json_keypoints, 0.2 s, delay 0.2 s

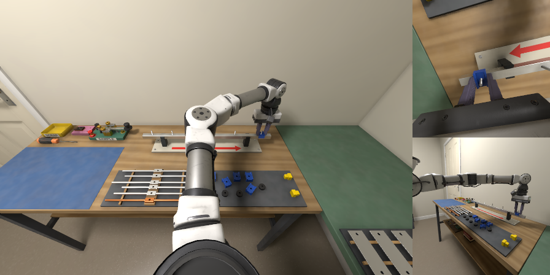R 817 -271 895, -1 -1 -100, 0 100 -1, 26. Base. Head 0 42. Camera 254 0 1367, 74 0 -67, 0 -100 0
{"arm": {"points": [818.1, -269.7, 1014.9, 817.5, -293.9, 895.2, 817.3, -247.9, 894.7]}, "base": [0.0, 0.0, 0.000], "head": [0.002, 0.731]}

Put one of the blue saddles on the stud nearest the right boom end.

{"arm": {"points": [818.1, -269.6, 1013.1, 817.6, -299.9, 893.4, 817.4, -241.8, 892.8]}}
